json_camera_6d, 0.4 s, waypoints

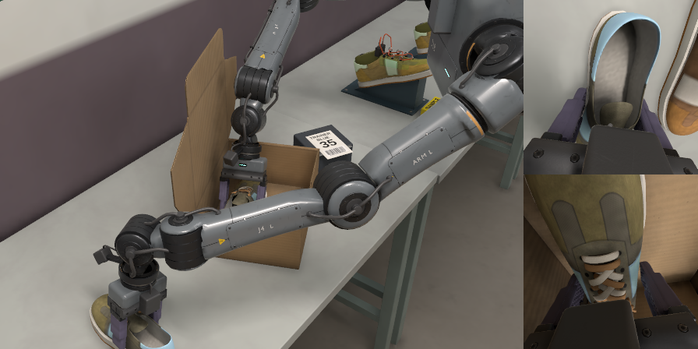R -48 79 1389, -9 97 20, 98 12 -16, 75. L -234 292 1108, -14 87 47, -68 26 -68, 63. Base. Camera 930, 0 -81 -59
{"right": {"position": [-0.048, 0.079, 1.389], "rotation": [0.179, -0.186, 0.966, 0.980, 0.123, -0.157], "gripper": 0.075}, "left": {"position": [-0.234, 0.292, 1.108], "rotation": [0.717, 0.416, -0.560, -0.684, 0.262, -0.681], "gripper": 0.063}, "base": [0.000, 0.000, 0.000]}

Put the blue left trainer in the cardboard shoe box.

{"right": {"position": [-0.047, 0.036, 1.358], "rotation": [0.179, -0.188, 0.966, 0.980, 0.123, -0.158], "gripper": 0.075}, "left": {"position": [-0.234, 0.279, 1.099], "rotation": [0.716, 0.416, -0.561, -0.685, 0.262, -0.680], "gripper": 0.053}, "base": [0.000, 0.000, 0.000]}
